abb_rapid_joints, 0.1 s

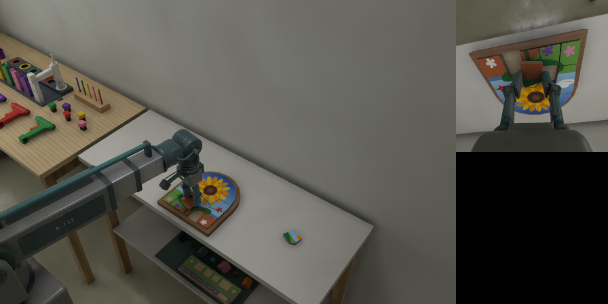R joints 8 87 64 64 0 -87 0, 631 -85 58, 0 1 -100, 14 99 1, 37. Torso joints 603. Base. Camera -45 -809 1116, 57 48 -66, 63 -78 -2
MoveAbsJ [8.5,87.4,63.6,63.6,0.5,-87.3,-0.3], vmax, fine, tool0;
g_MoveTo 37.1;
Set_torso [602.8];
Set_base [0.0,0.0,0.0];

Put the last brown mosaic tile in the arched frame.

MoveAbsJ [11.6,86.6,59.1,59.1,0.0,-86.5,-12.6], vmax, fine, tool0;
g_MoveTo 32.4;
